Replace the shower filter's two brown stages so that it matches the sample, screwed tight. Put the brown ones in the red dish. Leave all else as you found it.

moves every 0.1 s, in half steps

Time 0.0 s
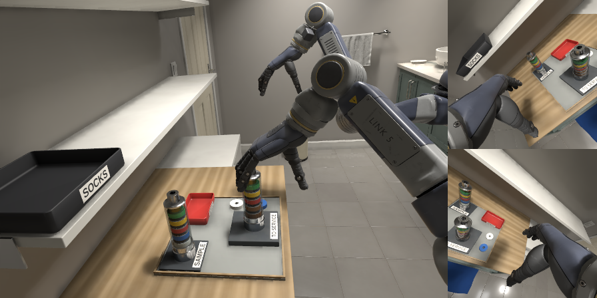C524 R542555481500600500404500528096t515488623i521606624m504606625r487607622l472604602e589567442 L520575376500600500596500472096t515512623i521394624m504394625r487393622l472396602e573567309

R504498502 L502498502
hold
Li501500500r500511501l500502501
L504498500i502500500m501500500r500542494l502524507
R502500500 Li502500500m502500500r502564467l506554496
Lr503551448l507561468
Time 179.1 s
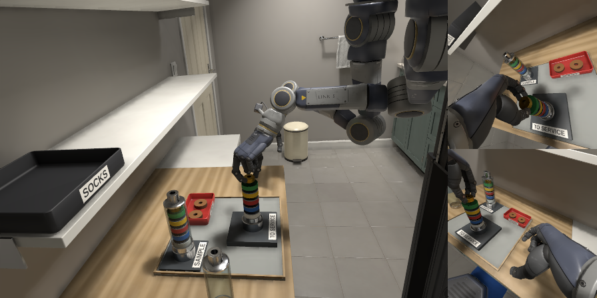C524 R531611494502591458400500494044t515506625i515587625m506544574r490540566l479539559e606587467 L510604436500600500593500537023t515472624i524434625m505435624r490457556l478458551e611553425

Lt502471489m500513495
hold
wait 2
L500498496502506500500
L500498498502538500500t502472490i497514496m501512495
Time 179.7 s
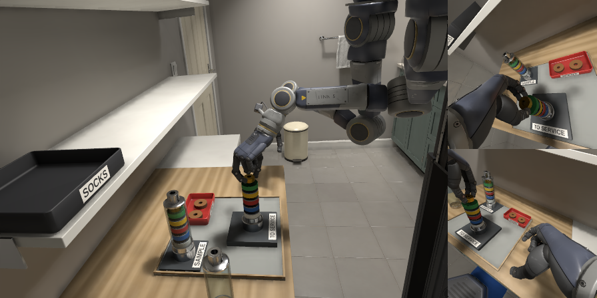C524 R531611494502591458400500494044t515506625i515587625m506544574r490540566l479539559e606587467 L510604436500600500594499535023t515472624i524434625m505435624r490457556l478458551e611553425

L502500498500570502500
L502498496500582502500
L500498498500584500500t502474491i498513496m500512496
L500500498500588500500
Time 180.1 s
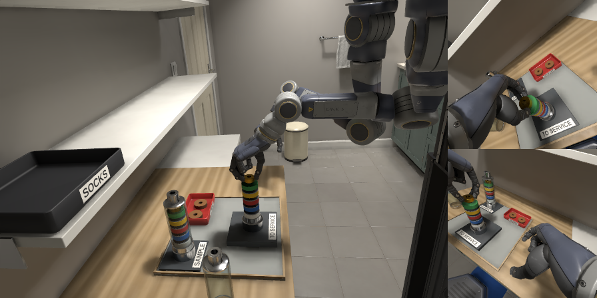C524 R531611494502591458400500494044t515506625i515587625m506544574r490540566l479539559e606587467 L510604436501600500598499479024t515473624i523434625m507434624r490457556l478458551e611560419

L500500498500594502500t502475492m499511496
L500498498502598502500i498512496
L502498498502598500500t501476492m499510496e414540474
L502500498500598500500t501477492m500509496
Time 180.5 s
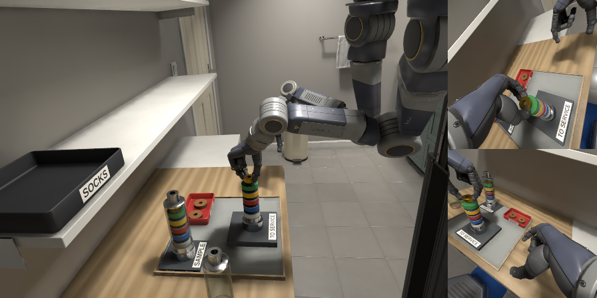C524 R531611494502591458400500494044t515506625i515587625m506544574r490540566l479539559e606587467 L510604436500600500566500425024t515473624i523434625m506435625r490457556l478458551e597572411

L502500498500600500500e402504502
L502498498500600500500t501475491m500510495
L500498498500598500500t501473490i499514496m500512495e404482506
L500498496502580500500t500484496i499508498m500506498
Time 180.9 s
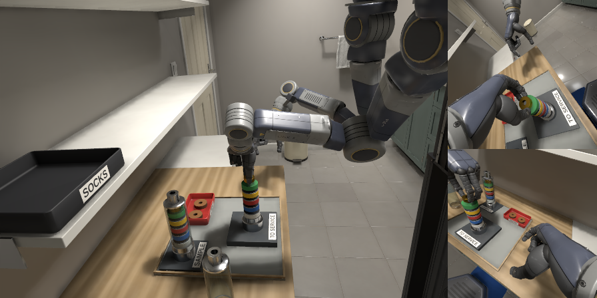C524 R531611494502591458400500494044t515506625i515587625m506544574r490540566l479539559e606587467 L510605436499600500488500401024t515473624i523434625m506435624r490457556l478458551e576571411

L502498496502540498500t500499500i500501500m500501500
Lt500502500i499499500m500499500
Lt500503500i499498500m500498500
Lt500503500i499496500m500496500
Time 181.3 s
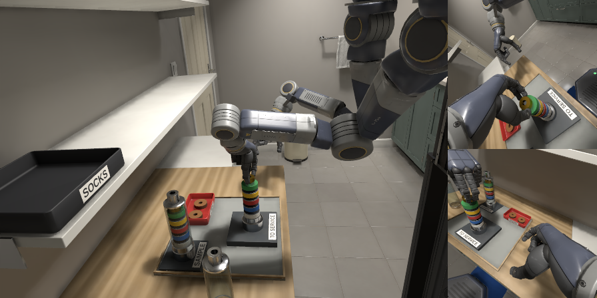C524 R531611494502591458400500494044t515506625i515587625m506544574r490540566l479539559e606587466 L510604436500600501470501405028t516475624i523432625m506433625r490457556l478458551e572570411

Lt500506500i500494500m500494500r500501502l500501501
Lt500504500m500494500r500501504l500502503
L502500498500490500500i501498500m500497500l501502506
L502500500500450500500r500501506l500501504
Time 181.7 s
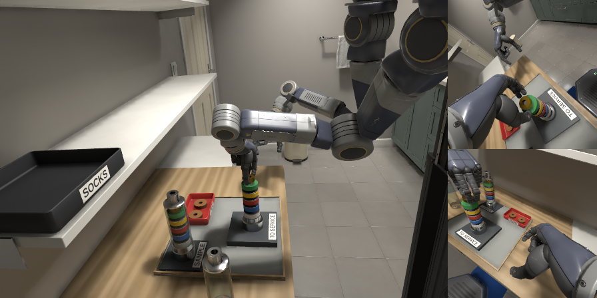C524 R531611494502591458400500494044t515506625i515587625m506544574r490540566l479539559e606587466 L510605436500600501473501404039t516480624i523426625m506427625r490458559l478460554e572570411

L504500500500410500500e582516500
L504498498500394500500r500500503l500500502
L504498496500390500500r500500502e604502496
L502498496500390500500r500500502
